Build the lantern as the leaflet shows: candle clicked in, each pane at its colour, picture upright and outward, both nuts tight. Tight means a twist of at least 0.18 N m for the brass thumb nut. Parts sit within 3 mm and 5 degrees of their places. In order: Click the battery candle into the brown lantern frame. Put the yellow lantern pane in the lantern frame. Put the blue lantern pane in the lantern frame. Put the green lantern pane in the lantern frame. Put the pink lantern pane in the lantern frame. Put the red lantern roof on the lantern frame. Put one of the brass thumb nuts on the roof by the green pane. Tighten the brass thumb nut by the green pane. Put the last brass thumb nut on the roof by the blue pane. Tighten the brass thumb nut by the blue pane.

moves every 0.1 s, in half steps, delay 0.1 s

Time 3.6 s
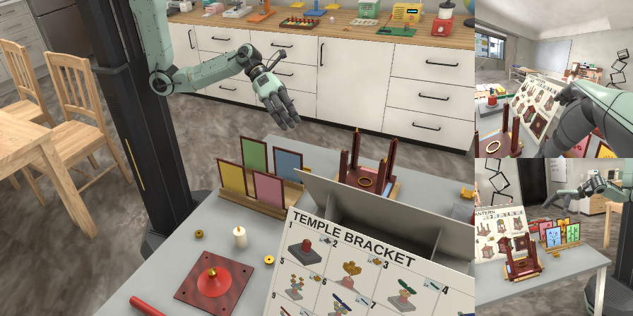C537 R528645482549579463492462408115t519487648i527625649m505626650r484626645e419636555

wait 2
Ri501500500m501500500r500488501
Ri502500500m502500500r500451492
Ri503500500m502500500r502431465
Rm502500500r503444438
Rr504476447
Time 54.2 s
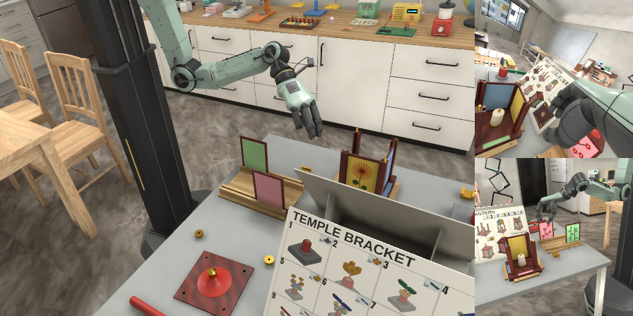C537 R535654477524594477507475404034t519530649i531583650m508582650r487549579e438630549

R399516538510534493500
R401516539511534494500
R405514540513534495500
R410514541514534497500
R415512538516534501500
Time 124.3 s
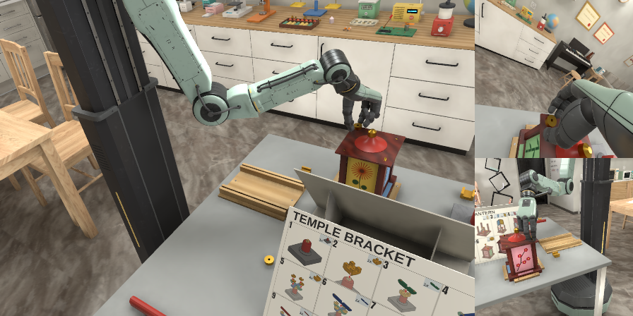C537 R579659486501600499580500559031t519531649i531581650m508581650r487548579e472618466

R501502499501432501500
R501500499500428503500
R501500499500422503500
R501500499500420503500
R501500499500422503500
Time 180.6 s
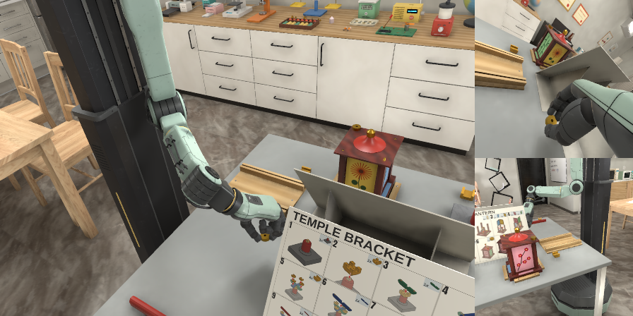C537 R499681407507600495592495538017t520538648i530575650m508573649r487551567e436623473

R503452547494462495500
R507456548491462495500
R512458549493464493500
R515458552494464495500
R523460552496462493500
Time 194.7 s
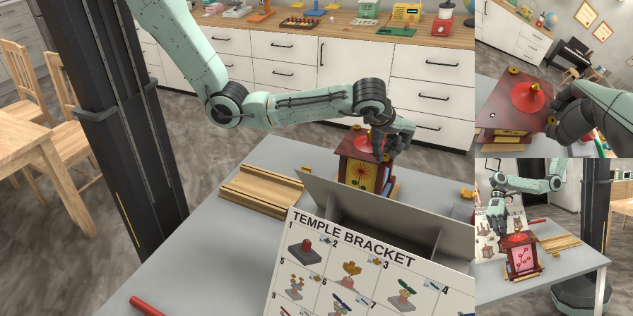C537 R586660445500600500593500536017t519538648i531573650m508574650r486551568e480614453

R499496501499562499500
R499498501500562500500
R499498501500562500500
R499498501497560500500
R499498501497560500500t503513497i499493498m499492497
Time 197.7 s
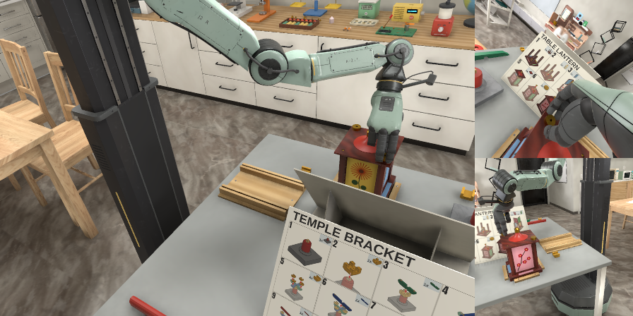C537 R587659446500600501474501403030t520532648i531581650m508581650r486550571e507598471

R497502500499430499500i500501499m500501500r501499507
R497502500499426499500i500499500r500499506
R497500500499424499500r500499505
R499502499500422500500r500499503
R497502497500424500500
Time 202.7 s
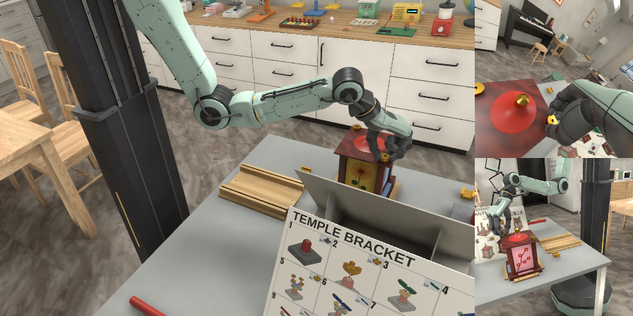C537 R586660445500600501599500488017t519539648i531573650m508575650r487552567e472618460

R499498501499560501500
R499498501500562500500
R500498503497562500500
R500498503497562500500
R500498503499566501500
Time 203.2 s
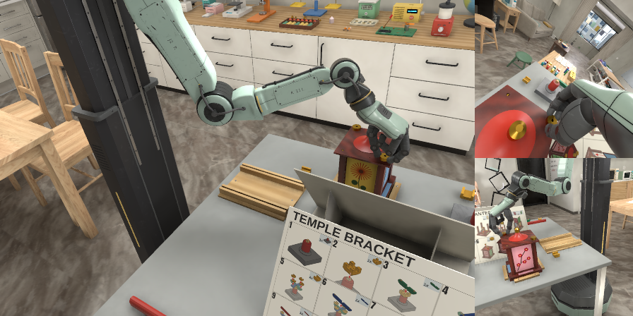C537 R586660445501600500576500435017t519539648i531573650m508575650r487552567e475617465

R500498503499570501500
R500500503499572501500
R500498503499576501500
R500498503500578503500
R500498503500578503500
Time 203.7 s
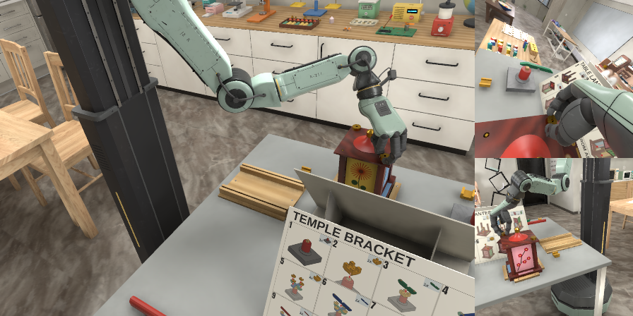C537 R587660446501600500515500401016t519539648i531574650m508575650r487552567e491609470

R501498501500574503500
R500498503500572503500
R500498503500564503500
R501498501501554501500
R500498503501548501500
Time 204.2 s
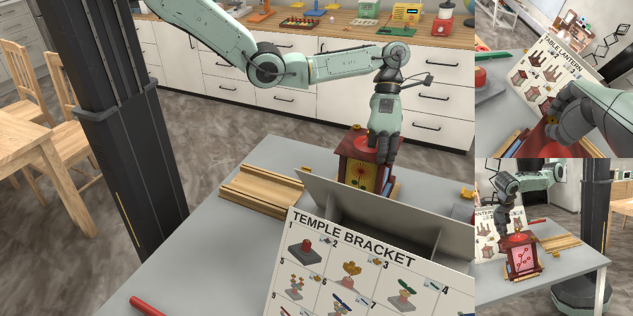C537 R587660445501600500454500411016t519539648i531573650m508575650r487552567e511594470

R500498503501544501500
R500498503501540501500t502509498i499494499m499494498
R499498501501528501500t500503499i500498499m500498499
R499498501501508501500t499500500i500500499m501500500
R500498503501484501500t500499500i500501500m500501500
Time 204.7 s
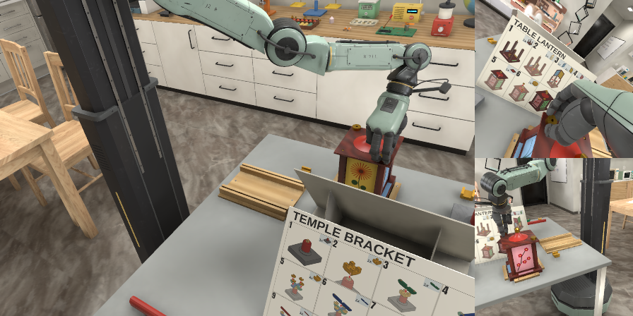C537 R587660445500600500430500428018t520538648i532574650m508576650r487552567e522582469

R500496503500466500500t500499500m500501500
R499496501500460500500t500499500i499500500
R499498501500458500500t500497500i499502500m500503500
R499498501499454499500t500496500i499504499m500504499
R499500501499444499500t500497500i500503499m500504499
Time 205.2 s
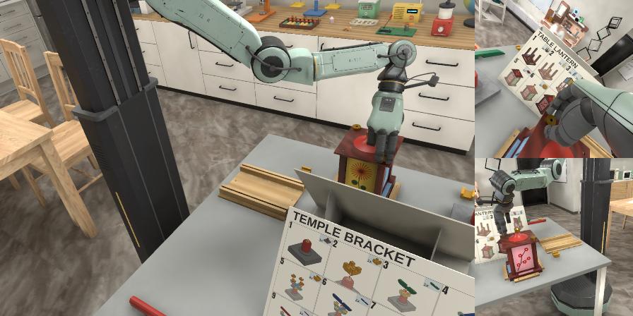C537 R587659446500600500467500405027t519534648i531579650m508580650r487552567e509596471

R497500500500434500500m500502500r500499501
R496500499500430500500t500499500i500501500r500498506
R497502497499426499500t500498500r500497508
R499502499499422499500t500498501i500501501r500497508
R499502499499424499500r500499506
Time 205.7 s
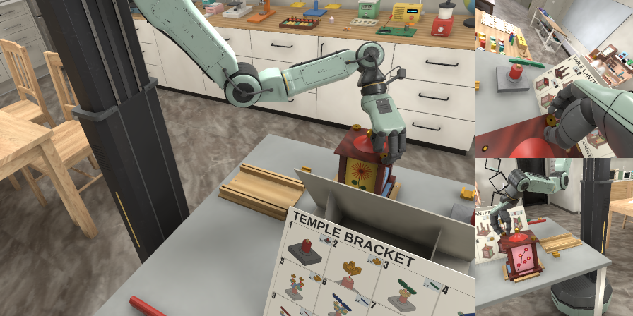C537 R586659446499600500530500405030t519532648i531581650m508582650r487548575e488611469

R499502499501426499500r500500504
R499502499501428499500
R499500499501432499500r500500501
R499500499501436499500
R500502497501438499500
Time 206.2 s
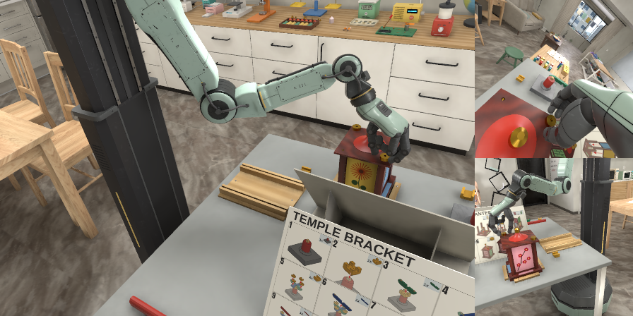C537 R586659446500600499586500449031t519531649i531581650m508582650r487548579e474617464

R501502499501438499500
R500502500501440499500
R500500497503440500500
R500500497503440500500
R501500499503440500500
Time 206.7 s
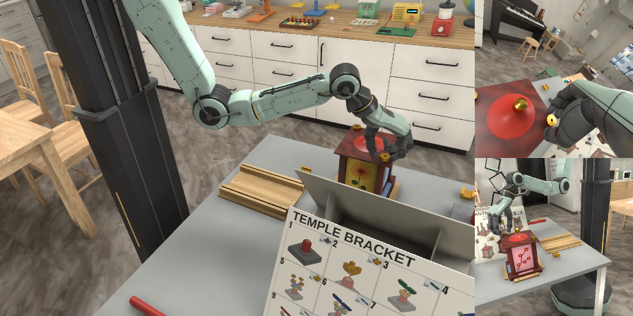C537 R586659445500600499600500505031t519531649i531581650m508582650r487548579e473618459

R501502499501438501500
R501502499501438501500
R501502499501436501500
R501500499503432500500
R501498499504430501500
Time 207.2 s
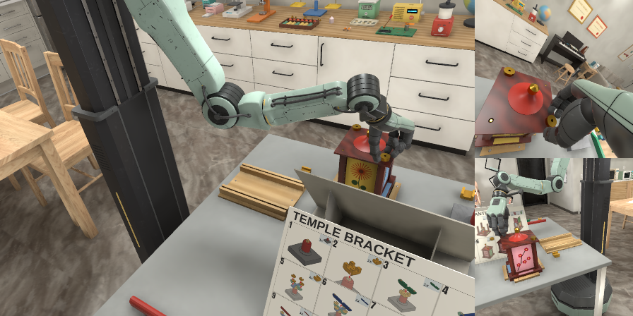C537 R586659445501600499577500563031t519531649i531581650m508582650r487548579e483613451

R503500497503426503500
R503502497500424503500
R501502499501428501500t500503500i500497500m500498500
R500500500501436501500t500506500i500494500m500495500
R500498500500444503500i500494500m500495500
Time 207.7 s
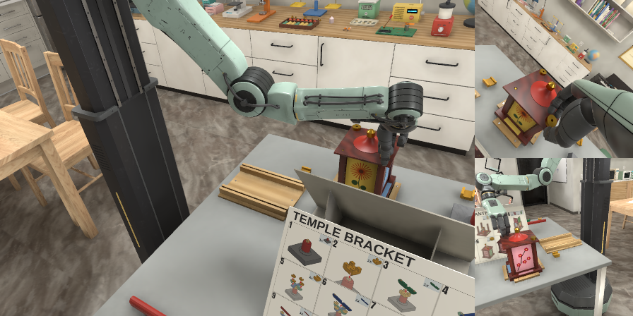C537 R587660445501600500521500598023t519535649i531577650m508578650r487548579e502599443

R500500500500446503500t500505500i500494500m500495500
R501500499501454501500t500500499i499498500m500495500
R500500500501474501500t500502499i499497499m500499499
R500500500499492501500t500508498i499495498m500498498r500500498
Rt501514497i499492498m500496498r500500496
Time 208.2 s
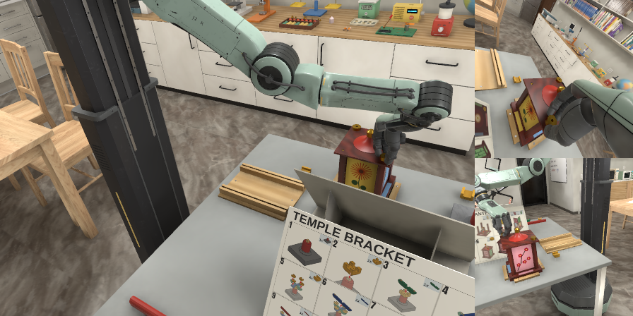C537 R587660445500600500494500600018t520537648i531574650m508575649r487548579e514587441

R499498499500500500500t501515496i499492498m500494498
Rt501509497i499494498m500496499r500500496
Rt501510497i499493498r500500497
R500498500500506500500m500495498r500500497
R499498501500528500500r500501497
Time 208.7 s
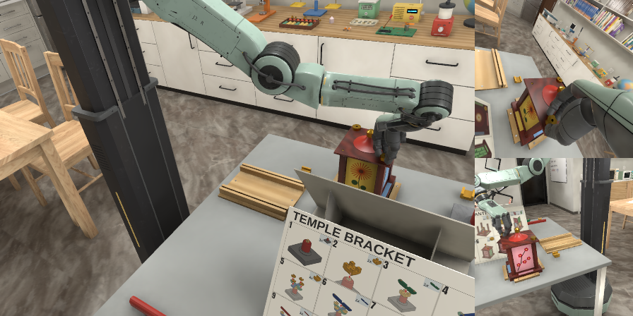C537 R587660445500600500499500600017t519538648i531574650m508575649r487548572e513588441

R497498500500546500500t501509498i499494498m500496499r500501497
R497498500500554500500r500501497
R497500500500558500500t502512497i498494498m499495498
R497500500499568499500t503514496i498493497m499494497r500501498
R499500501499574499500r500502499
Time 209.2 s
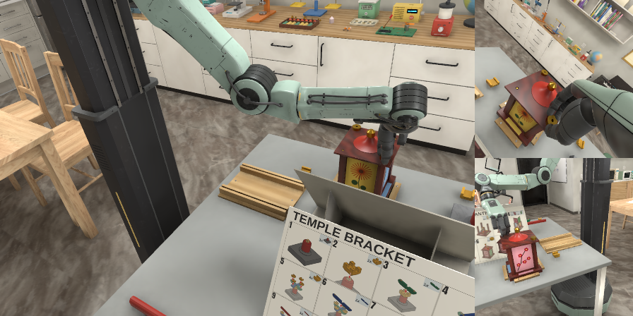C537 R586660445499600500548501588017t519539648i531574650m508575649r487550568e496604445

R499500501500574497500r500502499
R499498501501572499500
R499498501500572500500
R499500501499568499500
R499498501499564499500
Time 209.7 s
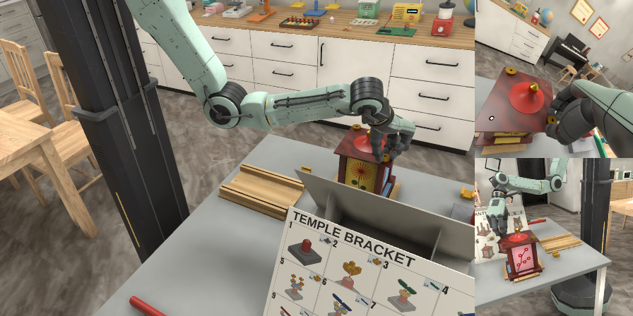C537 R586660445499600500593500538016t519539648i531574650m507575649r487552568e479615454

R499498501499562499500
R499498501499562499500
R500498503499562499500
R500498503499562499500
R500498503497560500500
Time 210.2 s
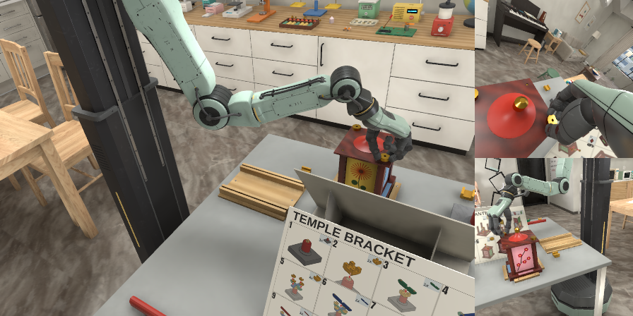C537 R586660445500600501598500479016t519539648i531574650m507575649r487552568e472618461

R501498501499560501500
R501498501499562501500
R501498501499564501500
R500498503497566500500
R500498503497568500500
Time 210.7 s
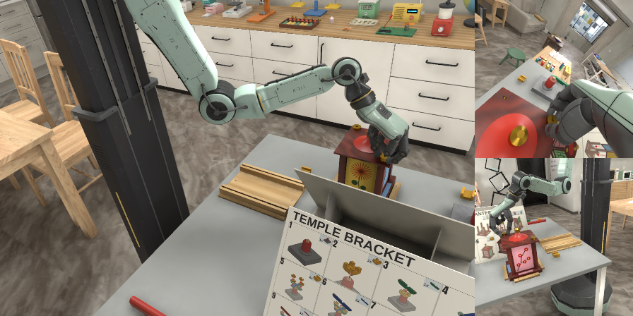C537 R586660446500600500568500427016t519539648i531574650m507575649r487552568e477616466

R501498501499570501500
R501498501500574503500
R501498501499578501500
R501498501499578501500
R501498501500574503500
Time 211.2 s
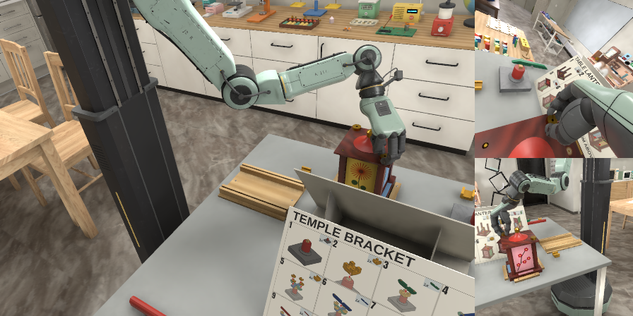C537 R587660446501600500497500400016t519539648i531575650m507575649r487552568e495607470

R501498501500572503500
R501498501500566503500
R501498501500556503500
R500498500501548501500
R500498500501544501500
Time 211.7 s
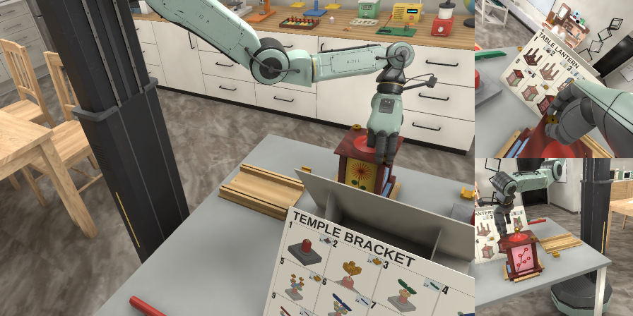C537 R587660445501600500444500417016t519539648i531574650m507575649r487552568e514591470

R501498501501542501500t501511497i499492498m500495498
R499498501501530501500t500504499i499497499m500498499
Rt500499500i499500500m500501500
R499498501501490501500i500501500
R499496501500470500500t500499500
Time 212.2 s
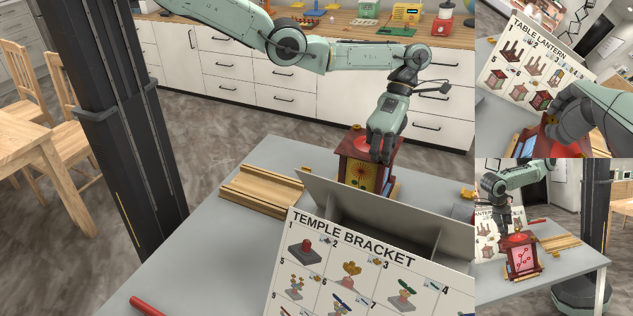C537 R587660446500600500435500424020t519538648i531577650m507576649r487552568e521583469

R499496501500458500500t500499500i500501500m500501500
R499496501500456500500t500498500i500502500m500502500
R499498501500456500500t500496500i500504499m500505500
R500500500499448499500
R499500499499436499500t500497500i500501500m500502500r500499502
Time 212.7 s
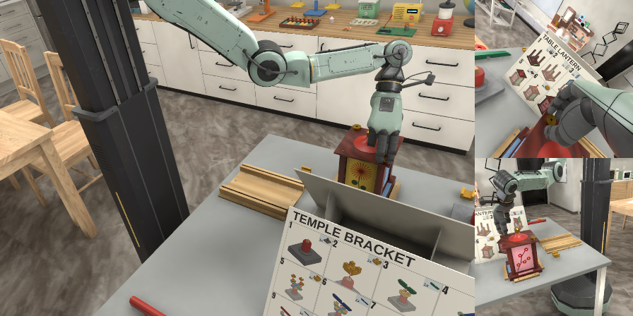C537 R587659446500600500477500403028t519534648i531581649m507581649r487552568e506599471

R497500500499430499500t500498500i499500500r500498506
R497500500499426499500t500498500m501499500r500497508
R497502500500422500500m501500500r500498508
R497502497500424500500r500499505
R499502499500426497500i500501501r500500503
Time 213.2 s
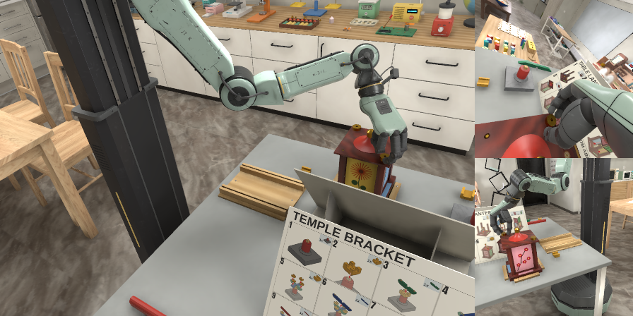C537 R586659446499600500541500409030t519532648i530580649m508581649r487548578e485613468

R499502499500428497500r500500502
R499500499501432499500
R499500499501436499500
R500502497501438499500
R501502499501438499500
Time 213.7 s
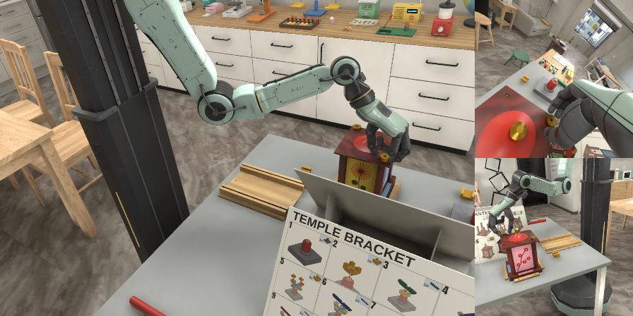C537 R586659445500600499588500452030t519532648i531581650m508581649r487548580e473618463

R501502499501438499500
R500500497503440500500
R500500497503440500500
R501500499503438500500
R501500499503438500500
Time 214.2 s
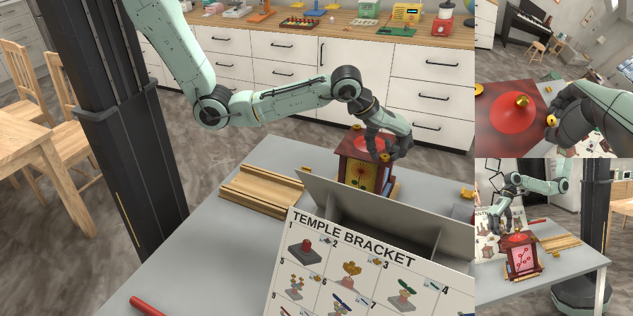C537 R586659445500600499599500516030t519532648i531581650m508581649r487548580e474617458

R501500499501440501500
R501500499501436501500
R501500499501432501500
R501500499501430501500
R503500497501428501500
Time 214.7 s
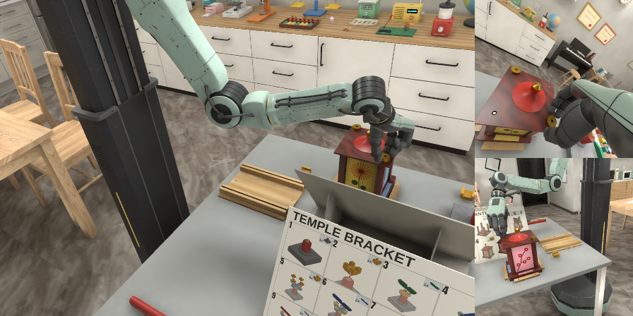C537 R586659445501600498570501572030t519532648i531581650m508581649r487548580e486611450

R503502497503426503500
R501502499503426503500i500497500
R501500499501434501500t500504501i500494500m500496501
R501498501501442501500i500494500
R500500500500446503500t500505500i500494500m500495500
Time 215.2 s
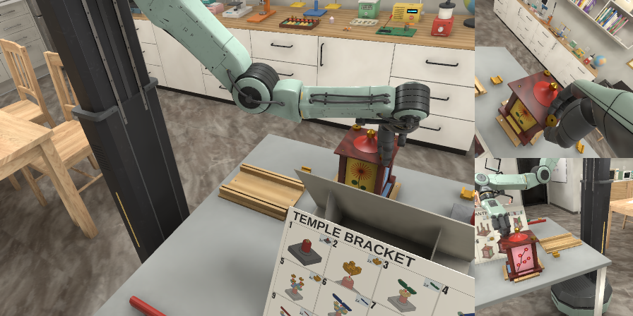C537 R587660445501600500513500599023t519535649i531576651m508578650r487548580e505596443

R501500499499452501500t500506500i500493500m500494500
R500498500500470500500i500498499m500494499
R500498500500488500500t500503499i499496498m500499499
Rt501508497i499494498m500498498r500500498
Rt501512496i499492498m500496498r500500496
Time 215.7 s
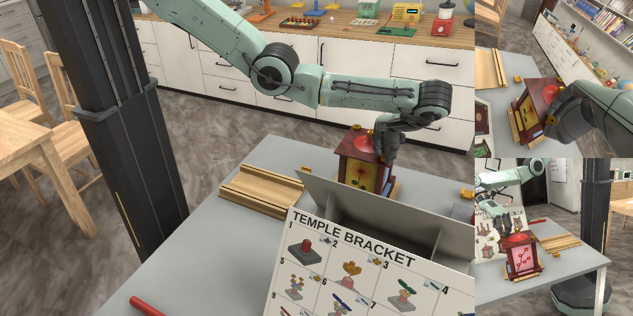C537 R587660445501600500494500600018t520538649i531574650m508575650r487548578e513587441

hold
Rt500510497r500500496
R500498500500504500500r500500497
R500498500500524500500r500500497
R500498500500544500500r500501497
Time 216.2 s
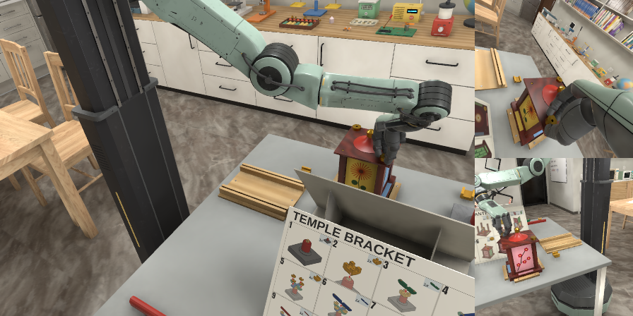C537 R587660445500600500502500600017t519538648i531573650m508575650r487548573e511590442

R497498500500552500500
R497500500500556500500t502512497i498493498m499494498r500501497
R497500500500566500500t503514496i498492497m499493497r500501497
R497500500501574499500t503515496
R497498500500574497500r500501498
